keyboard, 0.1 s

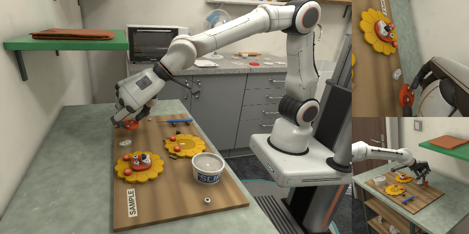R -146 334 650, -37 87 34, -67 1 -75, 28, tips 23 32 157, 24 98 156, 9 64 89, -15 61 79, -31 60 72. Base. Camera 391, 2 43 90, 100 -4 0

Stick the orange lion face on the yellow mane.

> d1 s4 e3 x15
